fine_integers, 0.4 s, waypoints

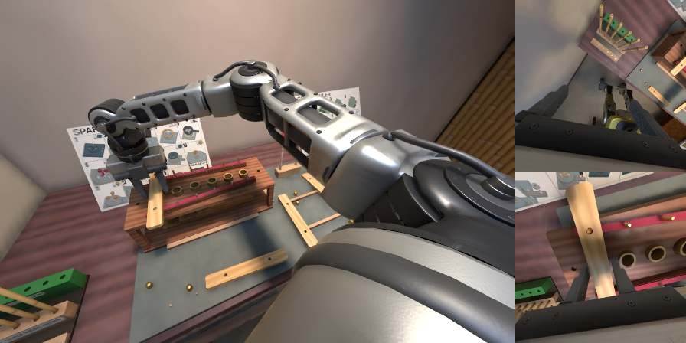R 535 -100 173, -1 0 -100, -38 -92 0, 42. L 371 291 454, 0 0 -100, 0 -100 0, 110. Base. Head -46 40. Camera 99 -61 521, 53 -55 -64, -72 -70 0
53521,-10019,17310,30789,-6113,-74,4177,37091,29098,45390,31410,-11,23,11000,0,0,0,-7995,7003

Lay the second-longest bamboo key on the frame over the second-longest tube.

53092,-10159,19351,30874,-5646,-75,4182,37091,29098,45394,31411,-10,23,11000,-22,-7,1,-7980,7000
